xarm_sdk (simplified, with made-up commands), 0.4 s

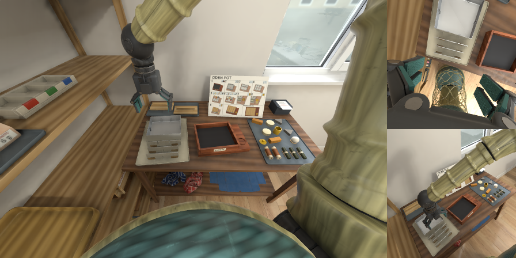R 588 10 338, 0 0 -100, -23 -97 0, 112. Head -16 45. Camera 128 -23 651, 68 -19 -70, -27 -96 0
arm.set_servo_cartesian([588.3, 9.5, 337.6, -179.8, -0.1, -13.1])
arm.set_gripper_position(849)
head.move(-15.9, 44.8)

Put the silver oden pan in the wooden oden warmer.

arm.set_servo_cartesian([588.7, 2.9, 336.4, -179.8, -0.1, -13.6])
arm.set_gripper_position(850)
